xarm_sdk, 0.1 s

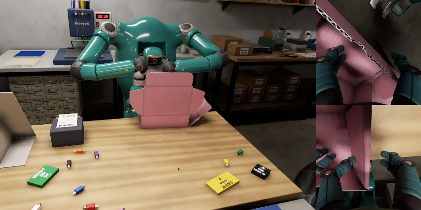R 390 -122 44, 0 -1 -100, -4 -100 1, 60, tips 0 -41 146, 12 36 147, -12 37 147. L 364 35 20, 0 2 -100, -62 78 2, 110, tips 0 64 145, 12 -63 147, -12 -62 147. Base. Camera 1390 -321 564, -87 26 -43, 26 96 5
right.set_servo_cartesian([389.7, -122.5, 43.6, 179.4, -0.1, -2.2])
right.set_gripper_position(407)
right.move_thumb(0.0, -41.0, 146.0)
right.move_index(11.5, 36.3, 146.7)
right.move_middle(-11.5, 36.7, 146.7)
left.set_servo_cartesian([363.7, 35.0, 19.9, 178.8, 0.6, -141.5])
left.set_gripper_position(743)
left.move_thumb(0.0, 64.5, 145.5)
left.move_index(11.5, -63.5, 146.7)
left.move_middle(-11.5, -62.3, 146.9)
base.move(0.0, 0.0, 0.0)

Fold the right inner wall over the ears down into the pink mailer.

right.set_servo_cartesian([390.7, -120.5, 34.6, 179.4, -0.2, -2.1])
right.set_gripper_position(425)
right.move_thumb(0.0, -45.0, 146.0)
right.move_index(11.5, 35.3, 146.7)
right.move_middle(-11.5, 36.5, 146.5)
left.set_servo_cartesian([362.3, 37.4, 12.4, 176.5, 0.4, -141.4])
left.set_gripper_position(721)
left.move_thumb(0.0, 64.2, 145.1)
left.move_index(11.5, -55.5, 147.7)
left.move_middle(-11.5, -63.3, 146.9)
base.move(0.0, 0.1, 0.0)
